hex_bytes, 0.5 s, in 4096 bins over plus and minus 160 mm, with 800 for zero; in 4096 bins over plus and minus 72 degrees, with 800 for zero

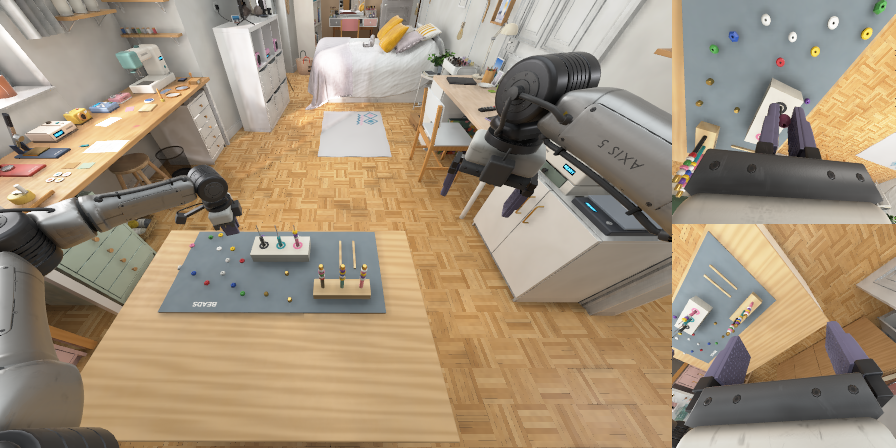R 256 270 308, 0 100 0, 85 0 -53, 94. L -321 526 448, 0 100 0, -29 0 96, 15. Base. Camera 701, 0 75 66, 100 0 0

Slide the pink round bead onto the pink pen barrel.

80080080080080080000027870770C8017F87D8E1D800800800
